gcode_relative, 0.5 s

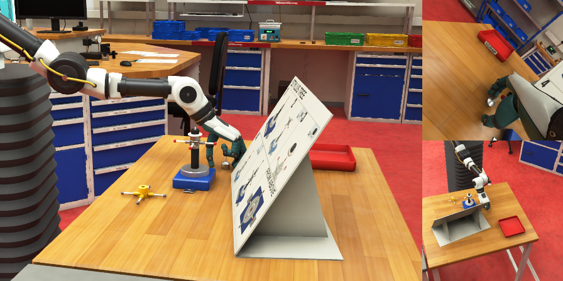R 682 -151 17, 0 0 -100, 100 4 0, 48, tips 15 10 124, 24 72 125, 6 74 125, -10 40 66, -21 39 59. Base. Camera 619 -1398 437, 2 96 -28, 100 -1 2

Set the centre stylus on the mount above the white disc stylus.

G91 G1 X0.1 Y0.5 Z-1.1 A0.0 B0.0 C0.0 S28.3
M100 (thumb) 0.0 9.2 -0.8
M100 (index) -1.0 -5.4 -0.9
M100 (middle) 0.0 -4.1 -1.0
M100 (ring) 0.0 0.0 -3.1
M100 (little) 0.2 0.4 -2.8
